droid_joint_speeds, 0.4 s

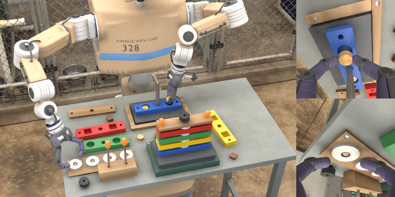R joints 103 52 -112 75 -50 17 -10, 545 -374 886, 37 32 -87, -64 76 0, 48, tips 0 -33 130, 0 32 130. L joints 120 12 -107 114 -57 20 6, 320 54 938, -4 -20 -98, 98 -17 0, 20, tips 0 19 145, 0 -18 146. Torso joints 446. Base. Camera 1748 -357 2168, -75 17 -64, 22 97 -1

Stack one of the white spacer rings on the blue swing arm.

[-0.09, -0.01, 0.00, -0.02, 0.07, -0.02, -0.02, 0.62, 0.000, 0.000, 0.000, 0.000, 0.000, 0.000, -0.03, 0.01, -0.02, 0.02, 0.01, -0.04, 0.00, 0.96, 0.000, 0.000, 0.000, 0.000, 0.000, 0.000, 0.000, 0.000, 0.000, 0.000]
